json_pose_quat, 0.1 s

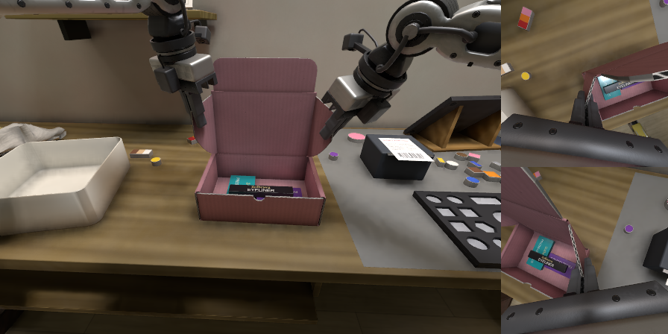R 555 -125 149, 42 28 -86, 55 -83 0, 2. L 560 135 166, 18 -12 -98, -55 -83 0, 2. Base. Head 3 32. Camera 129 5 330, 85 5 -53, 6 -100 0
{"right": {"position": [0.555, -0.125, 0.149], "rotation": [0.076, -0.924, -0.279, -0.251], "gripper": 0.002}, "left": {"position": [0.560, 0.135, 0.166], "rotation": [0.030, 0.952, -0.287, 0.102], "gripper": 0.002}, "base": [0.000, 0.000, 0.000], "head": [0.058, 0.561]}

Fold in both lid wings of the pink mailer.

{"right": {"position": [0.551, -0.118, 0.149], "rotation": [0.054, -0.944, -0.206, -0.253], "gripper": 0.003}, "left": {"position": [0.557, 0.129, 0.166], "rotation": [0.022, 0.971, -0.212, 0.104], "gripper": 0.003}, "head": [0.055, 0.562]}
